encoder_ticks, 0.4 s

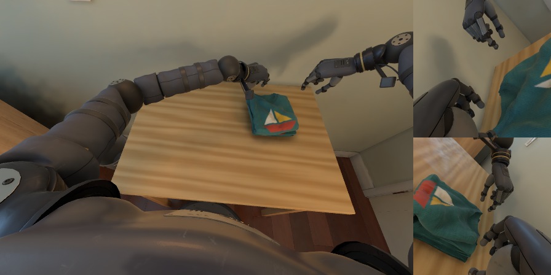R joints 77 44 -73 57 118 -76 -84, 642 -278 917, 15 8 -99, 4 100 9, 25, tips 15 19 124, 15 75 125, 7 43 74, -10 40 66, -22 39 59. L joints 66 17 -75 81 47 -39 12, 645 -80 883, 33 -16 -93, -54 78 -33, 25, tips 15 -19 124, 15 -75 125, 6 -44 74, -10 -40 66, -21 -39 60. Torso joints 648. Camera 115 14 1342, 48 11 -87, 22 -98 0
2925,2546,1220,2691,3390,1186,1097,25,15,19,124,15,75,125,7,43,74,-10,40,66,-22,39,59,2801,2240,1193,2966,2578,1606,2188,25,15,-19,124,15,-75,125,6,-44,74,-10,-40,66,-21,-39,60,648

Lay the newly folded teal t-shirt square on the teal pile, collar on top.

2926,2546,1220,2692,3389,1186,1098,25,15,19,124,15,75,125,7,43,74,-10,40,66,-21,40,59,2837,2269,1198,3025,2654,1528,2181,26,15,-19,124,16,-75,125,6,-44,74,-10,-40,66,-21,-39,60,648
